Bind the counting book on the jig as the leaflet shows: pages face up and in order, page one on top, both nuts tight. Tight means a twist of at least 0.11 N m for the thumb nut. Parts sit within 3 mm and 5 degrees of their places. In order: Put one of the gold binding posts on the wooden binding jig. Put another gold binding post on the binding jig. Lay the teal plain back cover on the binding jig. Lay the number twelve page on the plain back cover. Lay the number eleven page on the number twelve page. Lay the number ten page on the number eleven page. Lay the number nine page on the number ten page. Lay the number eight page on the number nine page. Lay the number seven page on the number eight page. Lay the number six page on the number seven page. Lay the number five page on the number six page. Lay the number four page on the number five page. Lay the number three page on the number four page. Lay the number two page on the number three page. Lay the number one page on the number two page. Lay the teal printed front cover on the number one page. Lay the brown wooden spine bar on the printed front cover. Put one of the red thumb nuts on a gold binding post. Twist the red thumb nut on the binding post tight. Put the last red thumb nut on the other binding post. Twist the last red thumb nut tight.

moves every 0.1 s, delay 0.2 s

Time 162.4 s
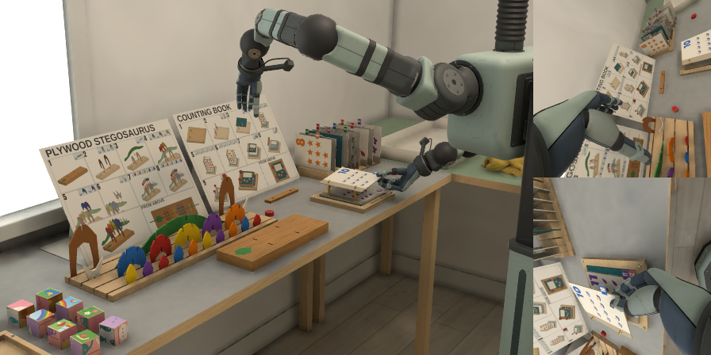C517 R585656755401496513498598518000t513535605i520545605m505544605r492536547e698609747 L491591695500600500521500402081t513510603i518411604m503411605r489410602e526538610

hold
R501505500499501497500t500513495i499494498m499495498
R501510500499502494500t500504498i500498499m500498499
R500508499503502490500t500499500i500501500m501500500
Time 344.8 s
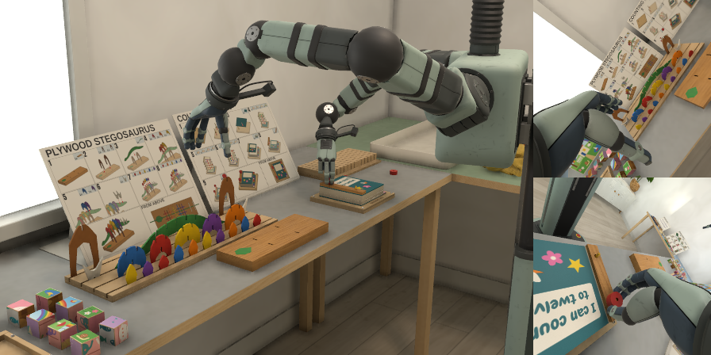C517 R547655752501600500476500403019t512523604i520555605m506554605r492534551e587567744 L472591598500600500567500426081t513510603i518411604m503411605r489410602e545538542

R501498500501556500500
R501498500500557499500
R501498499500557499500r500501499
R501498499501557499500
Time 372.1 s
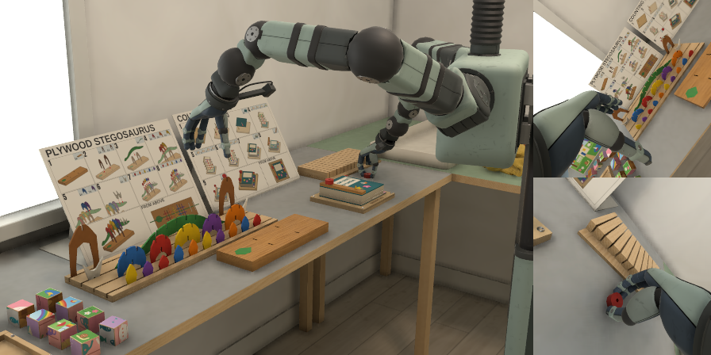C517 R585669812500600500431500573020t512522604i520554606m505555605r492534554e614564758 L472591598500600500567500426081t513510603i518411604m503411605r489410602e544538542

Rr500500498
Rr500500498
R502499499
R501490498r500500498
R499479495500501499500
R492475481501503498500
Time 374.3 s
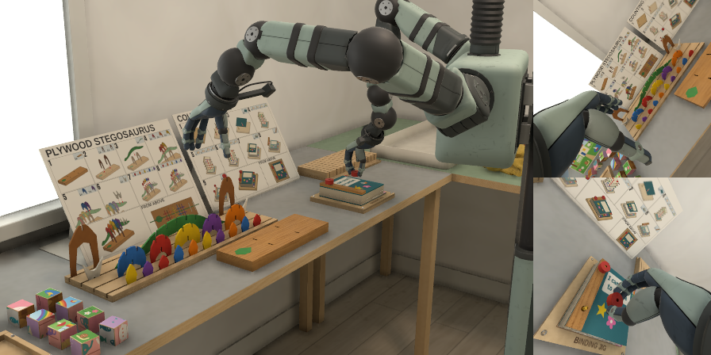C517 R565648744502600502443500582019t513523604i520554605m505554605r492536547e583531725 L472591598500600500567500426081t513510603i518411604m503411605r489410602e544538542

Re499500499
hold
hold
hold
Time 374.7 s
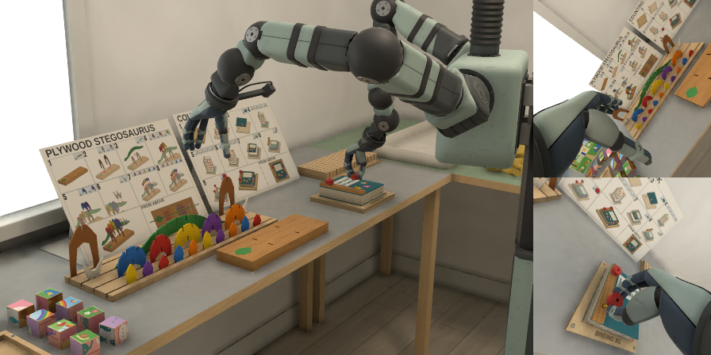C517 R564647737499600500442500581019t513523604i520554605m505554605r492536547e580532722 L472591598500600500567500426081t513510603i518411604m503411605r489410602e544538542

hold
R501500501
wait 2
R501501501
R502502501
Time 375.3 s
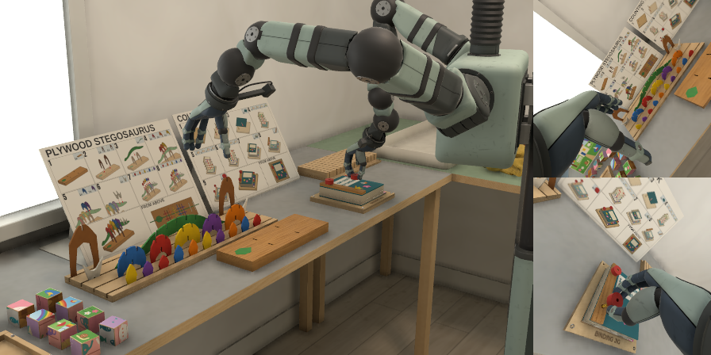C517 R563647737499600500442500581019t513523604i520554605m505554605r492536547e580532722 L472591598500600500567500426081t513510603i518411604m503411605r489410602e544538542

R502504501500499501500
R502505501
R503505501499500502500
R503505500499500502500
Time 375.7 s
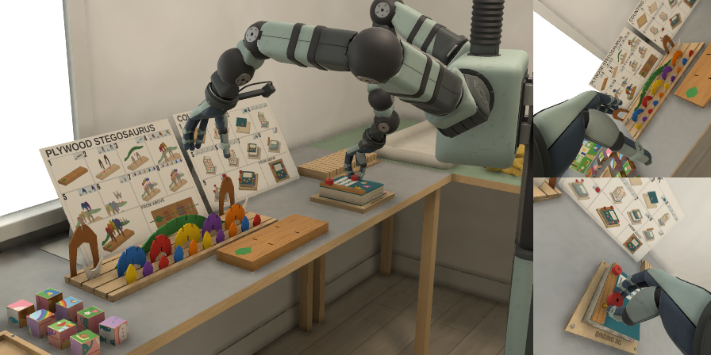C517 R564649738499600500441499581019t513523604i520554605m505554605r492536547e580533723 L472591598500600500567500426081t513510603i518411604m503411605r489410602e544538542

R502505500
R501505501
R501505500500500501500
R501504500
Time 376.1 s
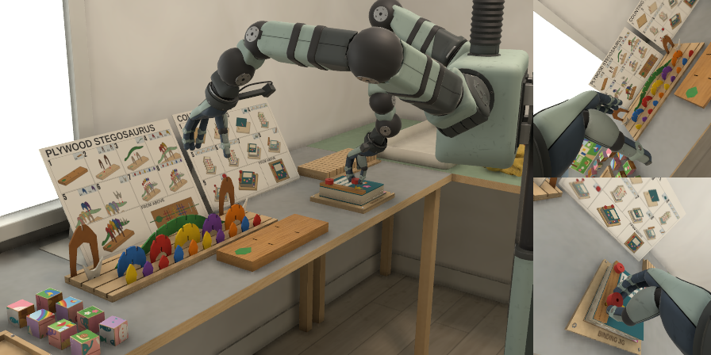C517 R564651738497600499441499581019t513523604i520554605m505554605r492536547e580535725 L472591598500600500567500426081t513510603i518411604m503411605r489410602e544538542

R501504500
R501505500
R501505500
R501505500
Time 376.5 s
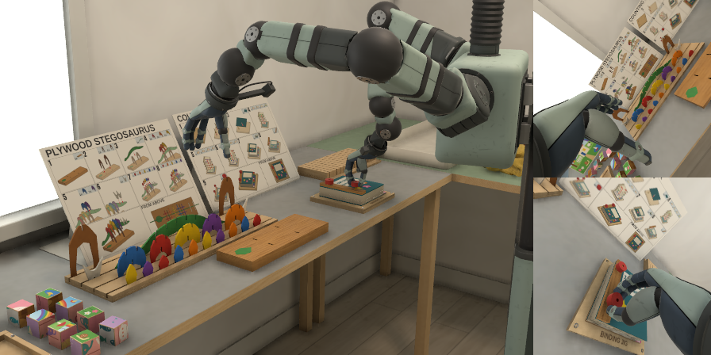C517 R564653738496600499441498581019t513523604i520554605m505554605r492536547e579538725 L471591598500600500567500426081t513510603i518411604m503411605r489410602e544538542

R501505500
hold
R501499500
hold
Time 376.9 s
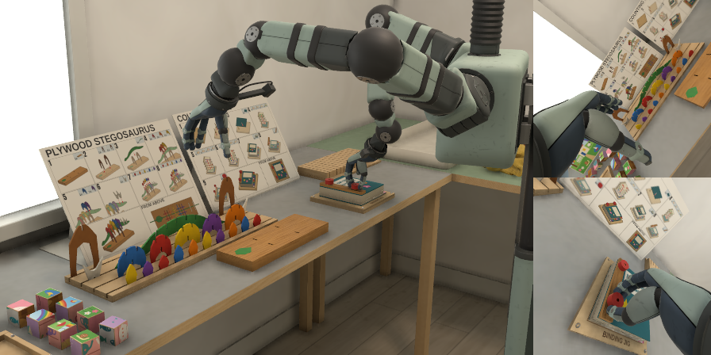C517 R564655738496600500441498581019t512523604i520554605m505554605r492536547e578540725 L472591598500600500567500426081t513510603i518411604m503411605r489410602e544538542

hold
hold
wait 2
R502501500500507500500
R502501500500516499500
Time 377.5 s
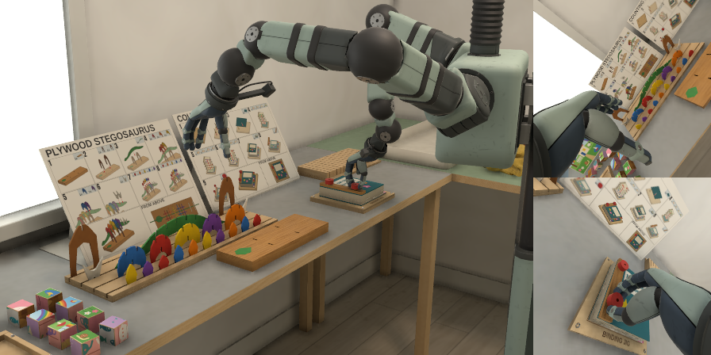C517 R564654738496600499441498581019t512523604i520554605m505554605r492536547e578540725 L472591598500600500567500426081t513510603i518411604m503411605r489410602e544538542

R501501500500526499500
R501502500500535500500
R501502500501545500500
R501502501501552499500
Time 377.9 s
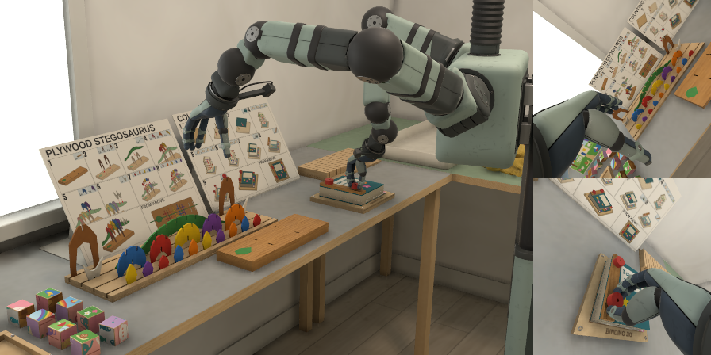C517 R564655738497600500461499592019t512523604i520554605m505554605r492536547e573541719 L472591598500600500567500426081t513510603i518411604m503411605r489410602e544538542

R502502501500556499500
R502502501500557499500
R501501501500557499500
R501501500501557500500
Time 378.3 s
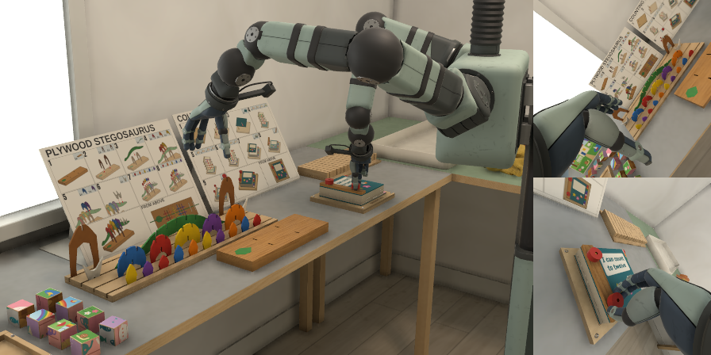C517 R564654738497600503534498594019t512523604i520554605m505554605r492536547e570544714 L472591598500600500567500426081t513510603i518411604m503411605r489410602e544538542

R502502501501557500500
R501501501500556500500
R501501501500545500500
R502501501500532499500
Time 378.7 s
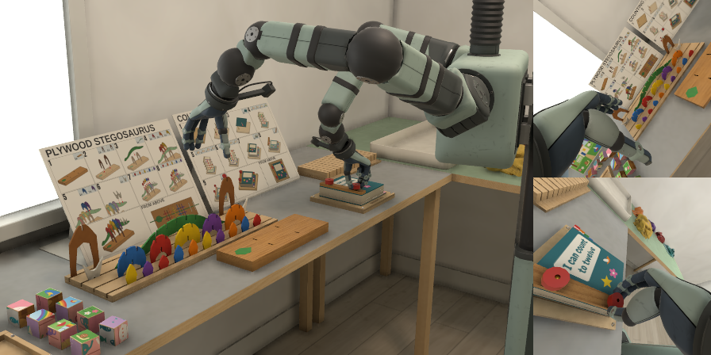C517 R564655738500600504593498536019t511523604i520554605m505554605r492536547e571551721 L471591598500600500567500426081t513510603i518411604m503411605r489410602e544538542

R502501500499517500500t504514496m499492497r500501500
R501501500500506500500
R502501501500501500500
R502501501
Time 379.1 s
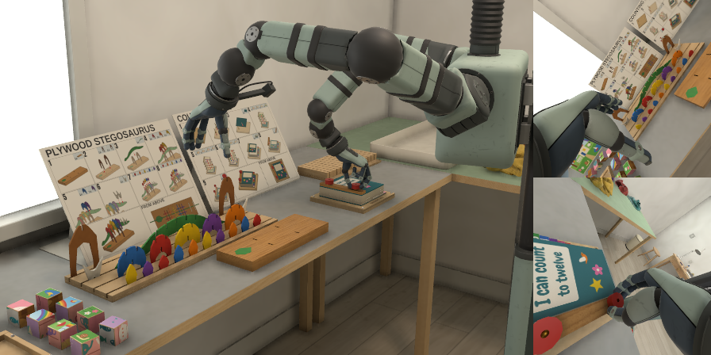C517 R564655738502600503599498487019t511523604i520554605m505554605r492536546e574556728 L472591598500600500567500426081t513510603i518411604m503411605r489410602e544538542

Rt503511497i499494498m500495498
R503501500498499501500t501504499i500498499m500498499
R504500499497497502500t499500500i500501500m500501500
R503500500497490502500t499500500
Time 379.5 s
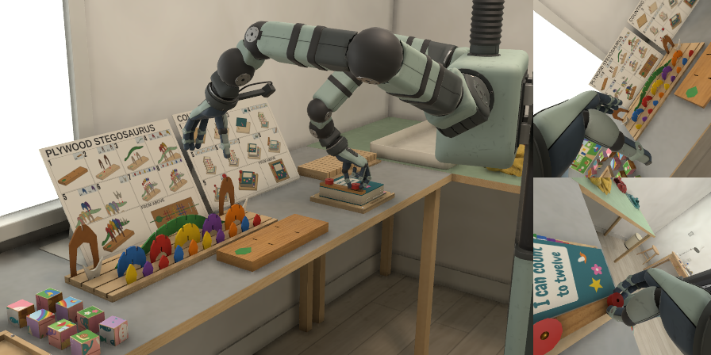C517 R564654737502600503599498486019t512523604i520554605m504554605r492536547e574556728 L471591598500600500567500426081t513510603i518411604m503411605r489410602e544538542

R502500500499480501500t500500499i500501500m500501500
R502499500500465500500t500500499i500501500m500502500
R502498500500452500500t500498500i500503500m500503500
R501498501499447501500t500495500i500507500m500506500r500499502
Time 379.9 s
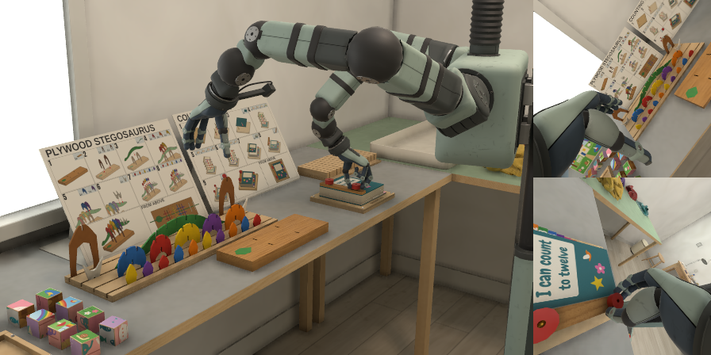C517 R565655737500600500600500503023t512520604i520555605m504555605r492536547e574554728 L472591598500600500567500426081t513510603i518411604m503411605r489410602e544538542

R501499501499446501500i500506500r500498505
R501499501500446501500t501498500m501504500r500498506e497487485
R500500501500446501500r500498505
R500500502500446501500r500499504
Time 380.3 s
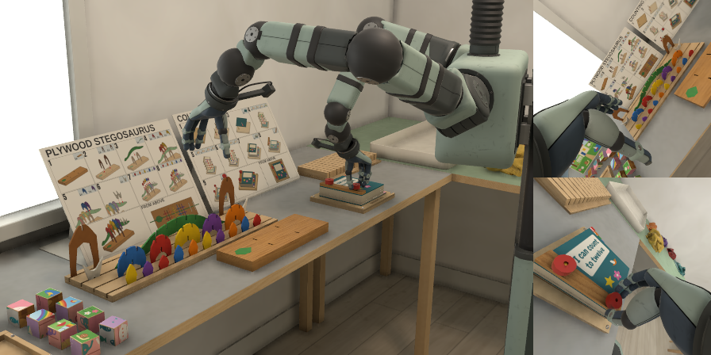C517 R565654737500600500570500572032t512516604i520561605m504560605r492535549e571546718 L471591598500600500567500426081t513510603i518411604m503411605r489410602e544538542

R500499501499447501500
R500499500499449501500
R500500500499453501500
R500500501500460501500e516493524
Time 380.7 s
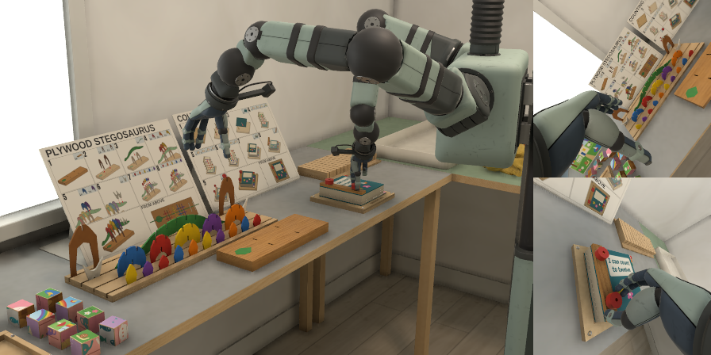C517 R565654738501600500495500600034t513516604i520562605m505562605r492533555e571542715 L471591598500600500567500426081t513510603i518411604m503411605r489410602e544538542

R500499501500466501500
R500498501500471501500
R500499500500473501500
R500499500500472501500
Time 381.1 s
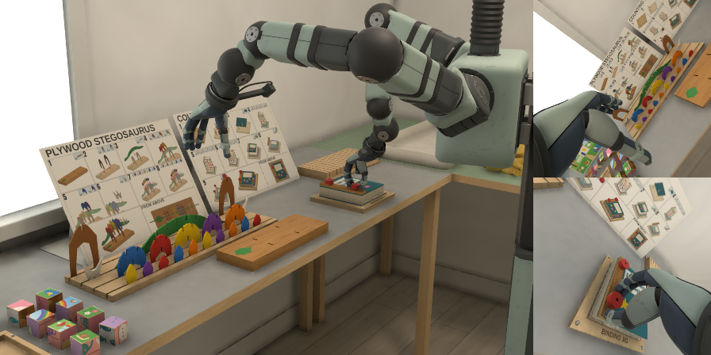C517 R564654738501600500442501581034t513516604i520562605m505562605r492533555e578538725 L472591598500600500567500426081t513510603i518411604m503411605r489410602e544538542

R500499500500471500500
R500499501500470500500
R500499500499468501500
R499499499499460501500
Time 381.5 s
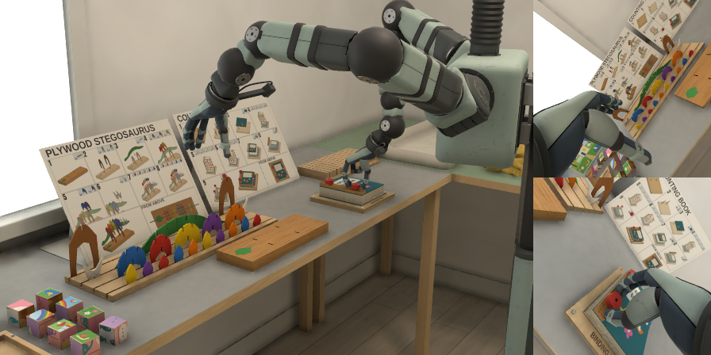C517 R564654738501600500411501546034t513516604i520562605m505562605r492533555e592538739 L472591598500600500567500426081t513510603i518411604m503411605r489410602e544538542

R500499499500450501500
R501500499500446501500
R501500499499445501500
R501500498499444500500
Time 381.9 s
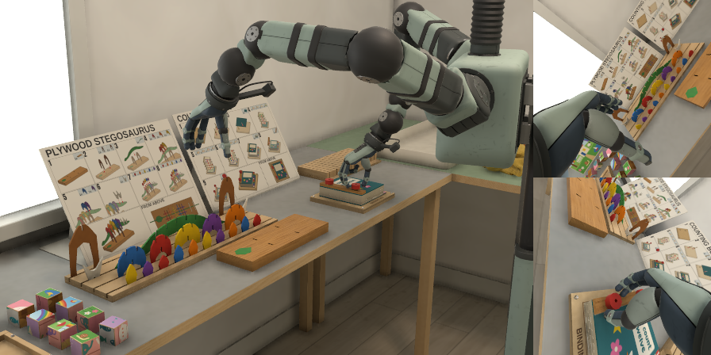C517 R564654738501600500401501488034t513516604i520562605m505562605r492533555e599540746 L472591598500600500567500426081t513510603i518411604m503411605r489410602e544538542

R502500498500445500500
R503500498500446500500
R503500498499446500500
R503500498499446500500
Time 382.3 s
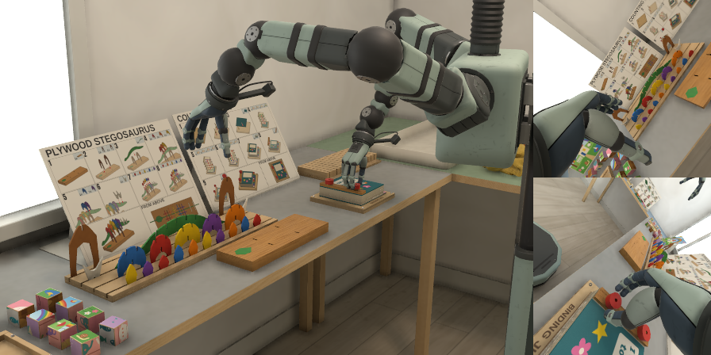C517 R564654738500600501443500418034t513516604i520562605m505562605r492533555e593544743 L472591598500600500567500426081t513510603i518411604m503411605r489410602e544538542

R503501498499446500500
R503502499500446500500
R502502499500448500500
R501500499499466500500
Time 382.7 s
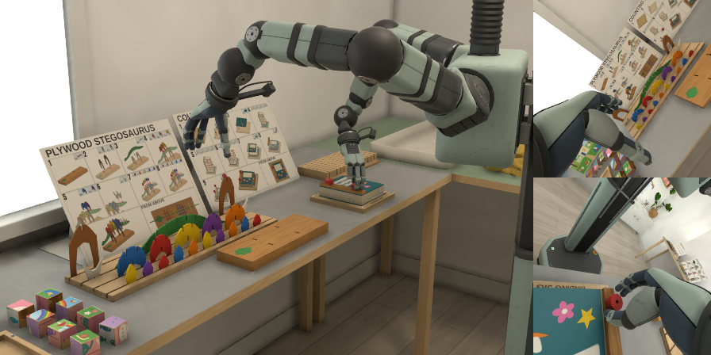C517 R565654737500600500523500403034t513516604i520562605m505562605r492533555e580551734 L472591598500600500567500426081t513510603i518411604m503411605r489410602e544538542

hold
hold
R503500501
Ri500498500
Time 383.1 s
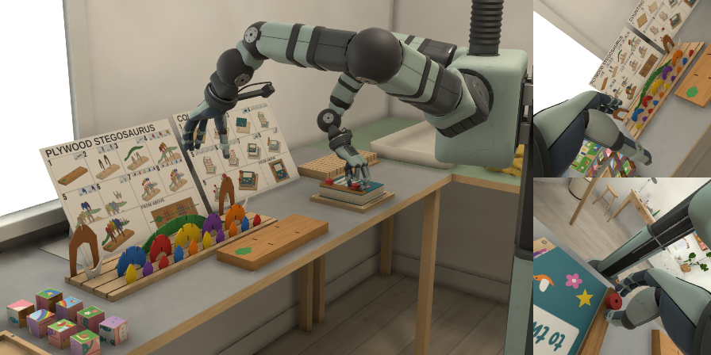C517 R564654737501600500568499426034t513516604i520562605m505562605r492533555e571555724 L471591598500600500567500426081t513510603i518411604m503411605r489410602e544538542

R500500500t500504501i500495500m500496501
R499500501i500495500
R501500501500501500500t500504500i500495500m500495500
R502500501500502500500t500505500i500495500m500494500
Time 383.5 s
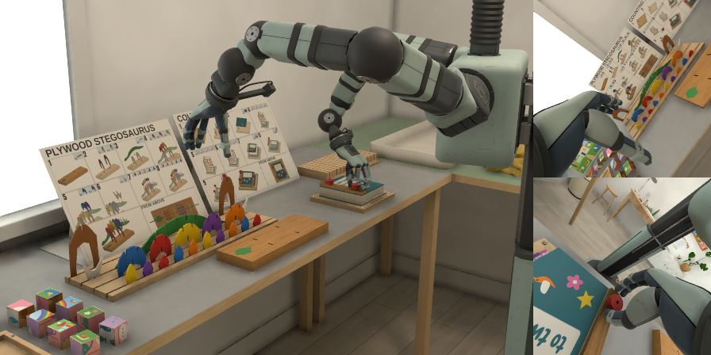C517 R565655737500600500567499426033t513516604i520561605m505562605r492533555e571555724 L472591598500600500567500426081t513510603i518411604m503411605r489410602e544538542

R502499500500503500500t500505500i500495500m500494500
R501499500500504500500t500499500i500494500m500494500
R501499500500510500500t500503499i500498499m500498499
R501499500501517500500t501510498i499497499m500497498
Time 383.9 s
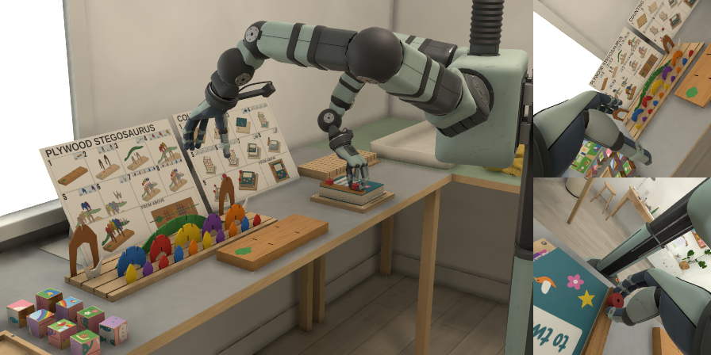C517 R564655738501600500565499424022t512521605i520555606m505555606r492533555e572555725 L472591598500600500567500426081t513510603i518411604m503411605r489410602e544538542

R500500501501532500500t502516496i499496498m500496497r500500498
R500499501500548500500t503517495i499494498m499494497
R501498501500556500500t502515496i499493498r500500497
R501498500501557500500i498491497m499492497
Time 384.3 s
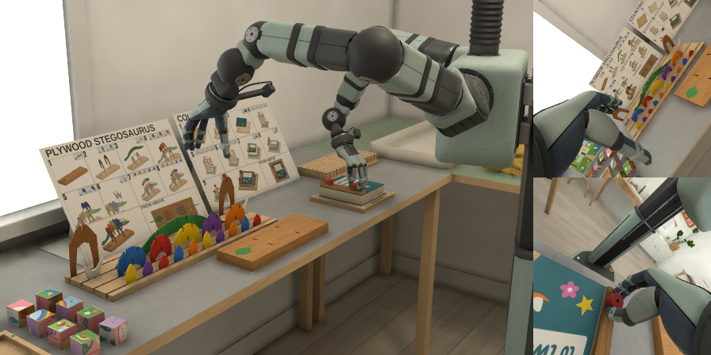C517 R564655738501600501541500409020t512522605i520554605m506554605r492533554e577553731 L471591598500600500567500426081t513510603i518411604m503411605r489410602e544538542

R500498500501556500500r500500498
R499498500500557500500r500500498
R500498501500556500500
R500498501501556500500t502515496i499492498m501493498r500500498
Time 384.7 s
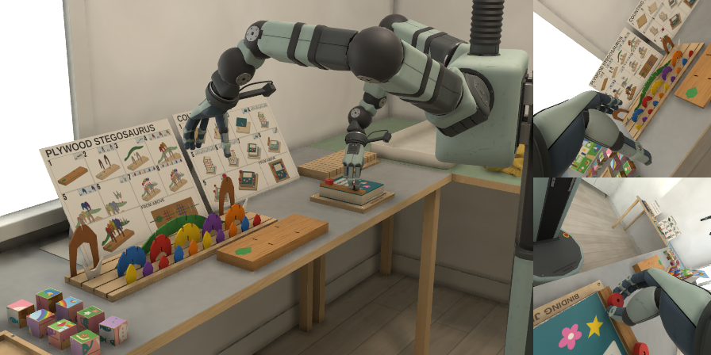C517 R564655738501600500467500406019t512523604i520554605m505554605r492533552e590546742 L472591598500600500567500426081t513510603i518411604m503411605r489410602e544538542

R500498501501556500500
R501498501501556500500
R501498501501549500500r500501499
R501498500501540500500
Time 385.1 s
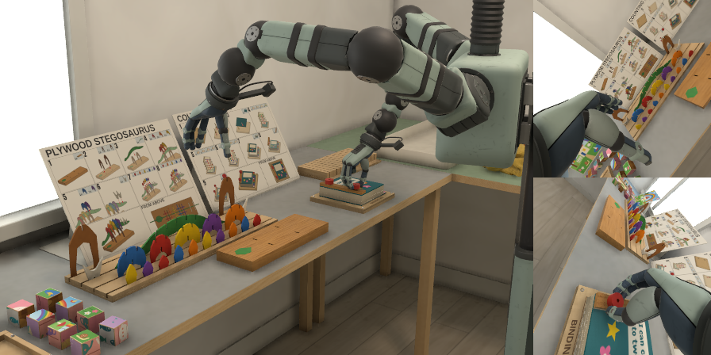C517 R564655738500600499404500473019t512522604i520554605m506554605r492533549e599541747 L472591598500600500567500426081t513510603i518411604m503411605r489410602e544538542

R501499500501536499500e484495486
R502499500500533499500r500501499
R502498500500530500500
R502499500500528500500
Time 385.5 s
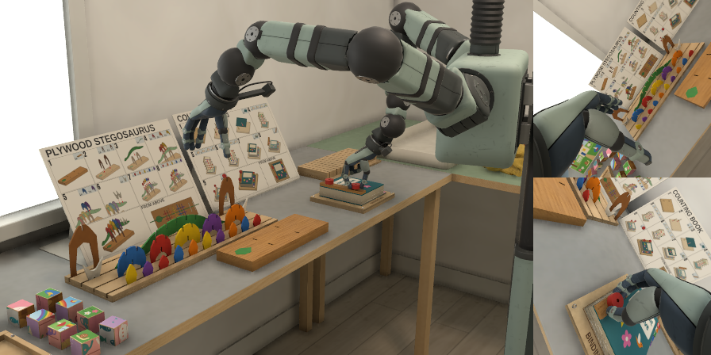C517 R564655738501600500407501538019t512522604i520554605m506554606r492534548e596539743 L471591598500600500567500426081t513510603i518411604m503411605r489410602e544538542

R502499500500528500500
R502500500500530499500
R502500500501533499500
R502499500501536499500
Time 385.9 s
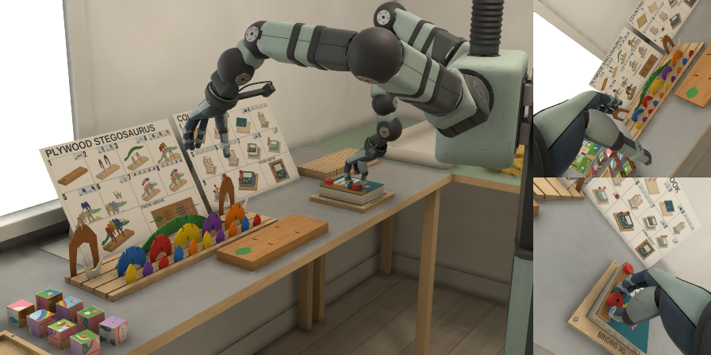C517 R564655738500600499432501573019t512522604i520554606m506554606r492535547e582539731 L471591598500600500567500426081t513510603i518411604m503411605r489410602e544538542

R502500500500541499500
R503500500500549499500e491508489
R503500500501556499500
R503500500500557499500t503515496m499492497r500501499
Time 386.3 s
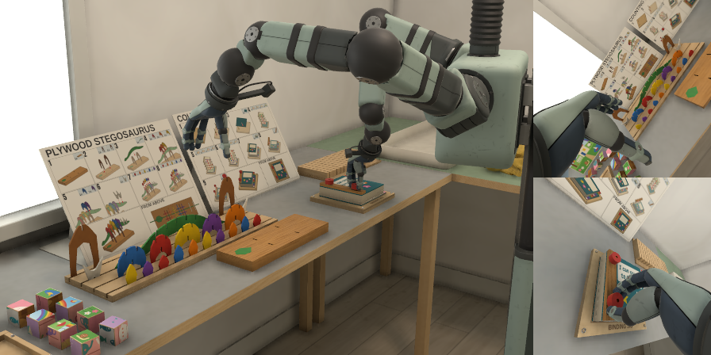C517 R564655738500600500479500598019t512522604i520554606m506554606r492535547e572542718 L471591598500600500567500426081t513510603i518411604m503411605r489410602e544538542

R502500500500557499500
R502500500500557499500
R502500500500557500500
R502500500500557500500
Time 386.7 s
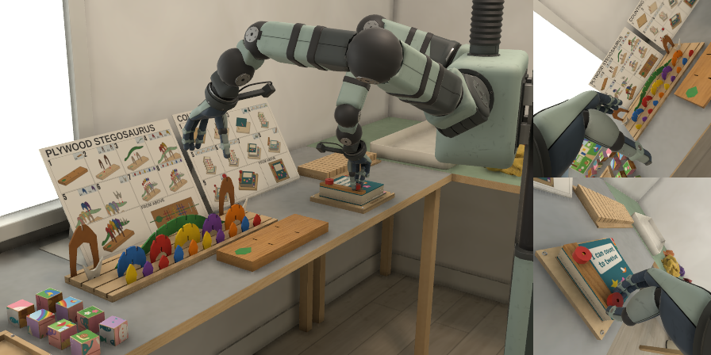C517 R564655738500600500559500580019t513522604i520554606m505553606r492536547e571547718 L471591598500600500567500426081t513510603i518411604m503411605r489410602e544538542

R502500500500551500500
R502500500500539500500
R502499500500525500500
R502499500500511500500
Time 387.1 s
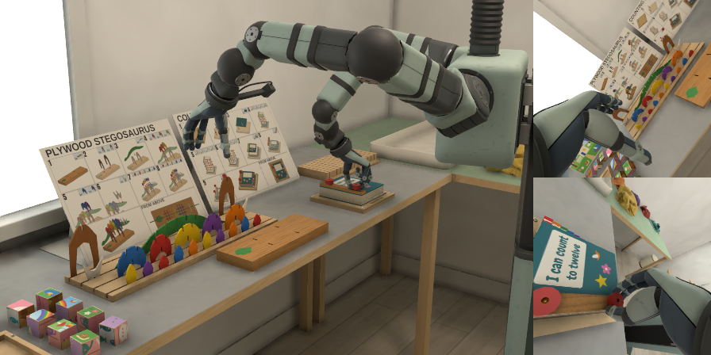C517 R565655737500600500598500518019t513522604i520554605m505553606r492536547e574554727 L471591598500600500567500426081t513510603i518411604m503411605r489410602e544538542

hold
hold
hold
hold
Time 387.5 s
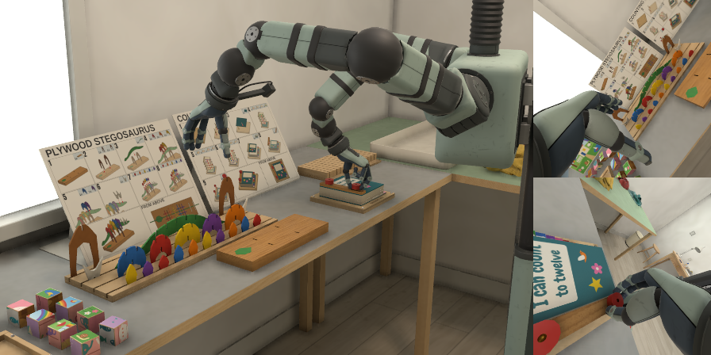C517 R565655737500600500599500486019t513522605i520554605m505553605r492536547e576556731 L471591598500600500567500426081t513510603i518411604m503411605r489410602e544538542

R503499500
hold
hold
Rt501512497i499494498m500495498
R503499499499497500500t500505499i500498499m500498499
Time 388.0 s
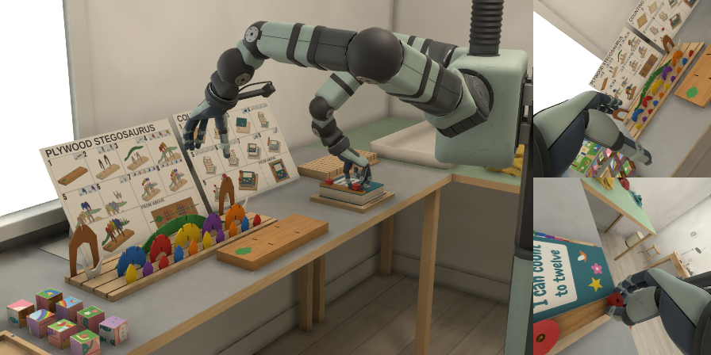C517 R565655737500600500599500487019t513522605i520553605m505553605r492536547e576556731 L471591598500600500567500426081t513510603i518411604m503411605r489410602e544538542

R503499499499490500500t500499500i500501500m500501500
R502498500500481500500
R501498500500465500500i500501500m500501500
R501498500500452500500t499500500i500502500m500501500
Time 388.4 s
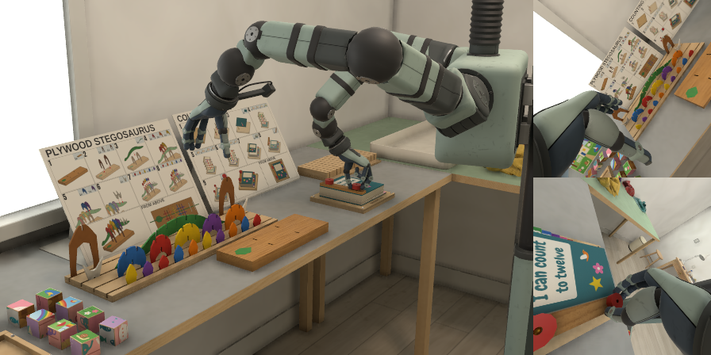C517 R565655737500600500600500498022t514519605i520554605m505553605r492536547e576555730 L471591598500600500567500426081t513510603i518411604m503411605r489410602e544538542

R501498500500446501500t499498500i500503500m500503500
R501499501500445501500t499495499i500507500m500508500r500499502
R501500501499446500500r500498505
R501500501499446500500t500498500r500498505e499490490
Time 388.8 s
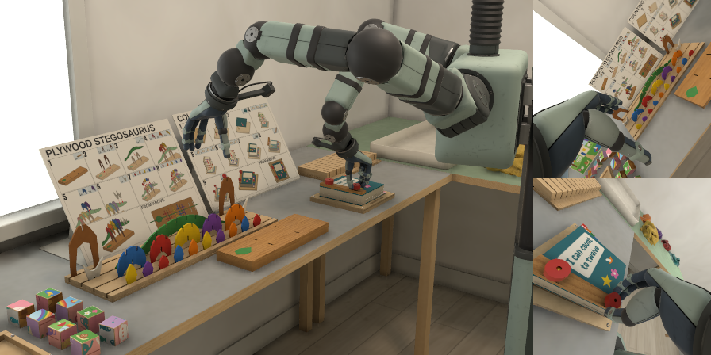C517 R565654737500600500583500556024t513519605i520556605m505555606r492536547e572549721 L471591598500600500567500426081t513510603i518411604m503411605r489410602e544538542

R500499501499446501500t500501500r500499505
R499499501499447502500r500500504
R499499501500451502500r500500503
R500500501500456501500
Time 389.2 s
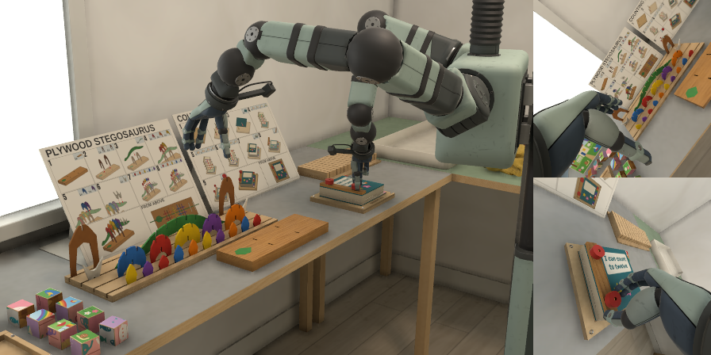C517 R565654737501600500504500600034t513516604i521562605m505562606r492534553e571543717 L472591598500600500567500426081t513510603i518411604m503411605r489410602e544538542

R500500501499461501500i499500500e517492524
R500499501499467501500
R500498501500471501500
R500499501500473501500
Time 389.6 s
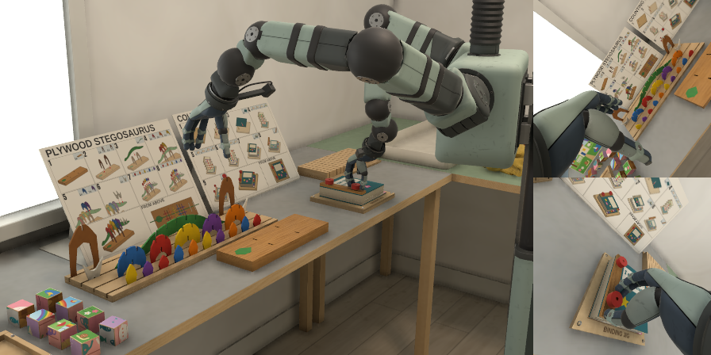C517 R565654737501600499448501586033t513516604i520562605m505562606r492534555e576540723 L471591598500600500567500426081t513510603i518411604m503411605r489410602e544538542

R500499501500473501500
R499499500500471500500
R499499500500470500500
R499499500500470501500
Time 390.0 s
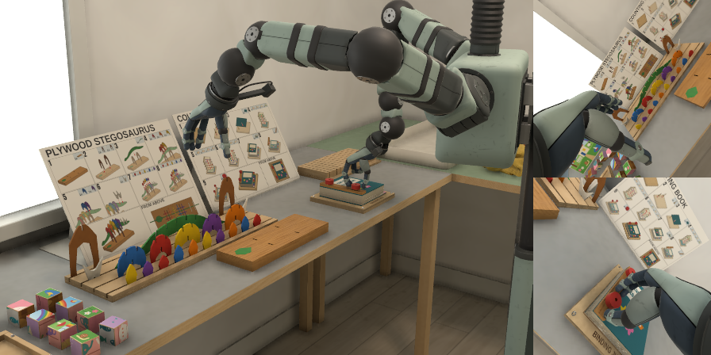C517 R565654738501600500415501553033t513516604i520562605m505562606r492534555e590538738 L472591598500600500567500426081t513510603i518411604m503411605r489410602e544538542

R499499500500462501500
R500499500499452501500
R501500499499446501500
R501500499500444501500
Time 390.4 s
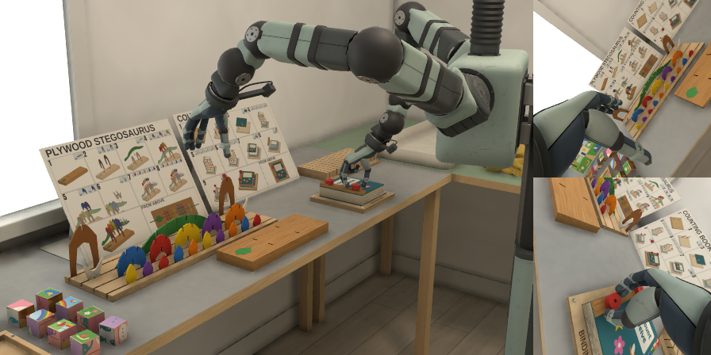C517 R564654738501600500400501502033t513516604i520562605m505562606r492534555e600539746 L472591598500600500567500426081t513510603i518411604m503411605r489410602e544538542

R501500499500445501500
R502500498499446500500
R502500498499446500500
R502500498500445500500
